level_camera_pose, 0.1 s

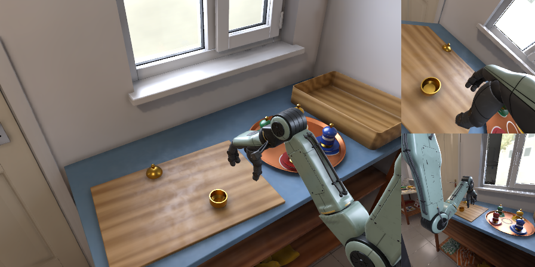R 115 668 695, 1 100 0, -60 0 80, 74, tips 19 9 149, 31 102 150, 8 103 150, -14 48 80. Base. Camera 1543, -3 60 80, 100 4 0
R529667424501600500440500580074t500500500i500500500m500500500r500500500 B500500500

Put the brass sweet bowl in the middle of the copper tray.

R518669417500600500433500574074m500499500
